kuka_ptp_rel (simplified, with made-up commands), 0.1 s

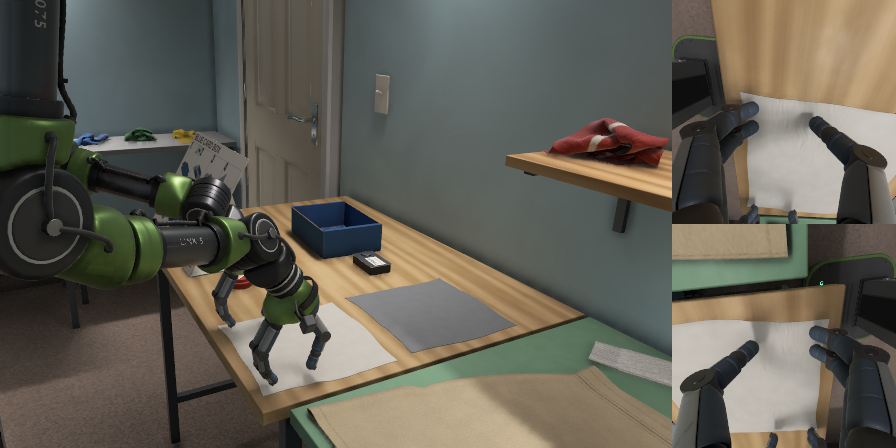R joints -30 -18 93 -28 -43 -135, 359 -101 29, -1 1 -100, -100 1 1, 56, tips 0 -37 145, 12 36 147, -12 36 147. L joints -28 -18 93 -26 -42 -138, 364 105 29, -1 0 -100, 100 -2 -1, 56, tips 0 37 146, 12 -36 147, -12 -36 147. Torso joints 782. Base. Camera 22 -824 537, 47 82 -32, 87 -49 3

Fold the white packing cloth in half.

R: GRIP(61.1)
R: SET_thumb({thumb_x 0.0, thumb_y -1.3, thumb_z 0.0})
R: SET_index({index_x 0.0, index_y 1.7, index_z 0.0})
R: SET_middle({middle_x 0.0, middle_y 1.2, middle_z 0.0})
L: GRIP(61.5)
L: SET_thumb({thumb_x 0.0, thumb_y 1.3, thumb_z 0.0})
L: SET_index({index_x 0.0, index_y -1.7, index_z 0.0})
L: SET_middle({middle_x 0.0, middle_y -1.2, middle_z 0.0})
